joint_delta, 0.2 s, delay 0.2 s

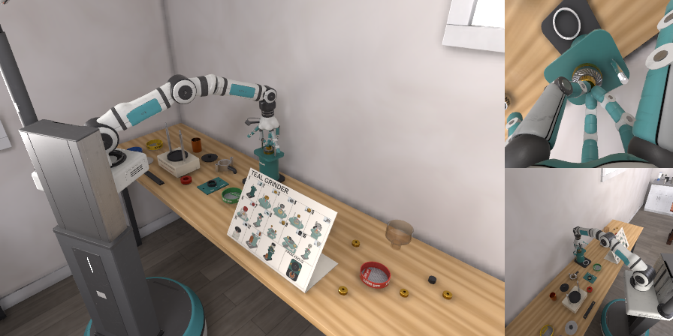R joints 39 64 45 0 69 -9, 634 -459 207, 1 -1 -100, 87 -50 2, 4, tips 0 -9 145, 113 -37 129, 9 6 145, -2 10 146, -113 -36 129. Torso joints 773. Base. Camera -813 -1010 983, 79 35 -51, 39 -92 -4

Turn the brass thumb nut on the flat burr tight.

R501510496502503986505t500496502i500500500m498503501r492498502l500500500 B500500500
